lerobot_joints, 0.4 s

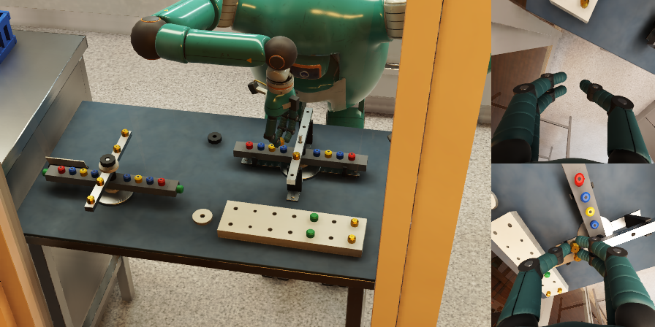R joints 129 49 -75 107 105 -92 -70, 441 -24 126, 0 -1 -100, -92 38 -1, 8, tips 0 -12 145, 12 12 147, -12 13 146. L joints 135 81 -94 93 -72 89 -121, 555 296 152, 4 0 -100, -94 -34 -3, 19, tips 0 19 145, 12 -17 147, -12 -17 146. Torso joints 341. Base. Camera 1830 212 1303, -73 -17 -66, -19 98 -4
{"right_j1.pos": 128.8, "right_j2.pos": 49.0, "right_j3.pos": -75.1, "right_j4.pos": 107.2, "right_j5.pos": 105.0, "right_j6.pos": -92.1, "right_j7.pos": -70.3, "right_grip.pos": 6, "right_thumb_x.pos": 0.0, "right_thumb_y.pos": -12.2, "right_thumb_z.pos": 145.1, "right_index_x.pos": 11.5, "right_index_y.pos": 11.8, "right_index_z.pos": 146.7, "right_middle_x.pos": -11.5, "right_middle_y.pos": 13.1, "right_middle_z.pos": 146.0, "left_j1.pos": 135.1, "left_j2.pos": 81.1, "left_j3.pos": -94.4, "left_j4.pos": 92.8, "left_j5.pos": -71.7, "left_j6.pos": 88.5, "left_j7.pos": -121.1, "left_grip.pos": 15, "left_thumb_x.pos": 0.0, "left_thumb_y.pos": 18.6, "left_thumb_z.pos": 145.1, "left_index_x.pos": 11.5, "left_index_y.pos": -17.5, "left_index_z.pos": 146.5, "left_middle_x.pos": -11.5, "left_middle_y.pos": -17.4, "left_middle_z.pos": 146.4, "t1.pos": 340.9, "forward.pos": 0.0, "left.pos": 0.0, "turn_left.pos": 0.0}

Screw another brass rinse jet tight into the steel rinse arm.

{"right_j1.pos": 129.2, "right_j2.pos": 44.7, "right_j3.pos": -70.6, "right_j4.pos": 119.9, "right_j5.pos": 106.8, "right_j6.pos": -91.8, "right_j7.pos": -86.8, "right_grip.pos": 0, "right_thumb_x.pos": 0.0, "right_thumb_y.pos": -2.3, "right_thumb_z.pos": 141.2, "right_index_x.pos": 11.5, "right_index_y.pos": 4.2, "right_index_z.pos": 143.7, "right_middle_x.pos": -11.5, "right_middle_y.pos": 5.4, "right_middle_z.pos": 143.2, "left_j1.pos": 135.3, "left_j2.pos": 81.1, "left_j3.pos": -94.3, "left_j4.pos": 92.8, "left_j5.pos": -71.7, "left_j6.pos": 88.7, "left_j7.pos": -121.1, "left_grip.pos": 15, "left_thumb_x.pos": 0.0, "left_thumb_y.pos": 18.4, "left_thumb_z.pos": 145.0, "left_index_x.pos": 11.5, "left_index_y.pos": -17.3, "left_index_z.pos": 146.6, "left_middle_x.pos": -11.5, "left_middle_y.pos": -17.2, "left_middle_z.pos": 146.4, "t1.pos": 339.4, "forward.pos": 0.0, "left.pos": 0.0, "turn_left.pos": 0.0}
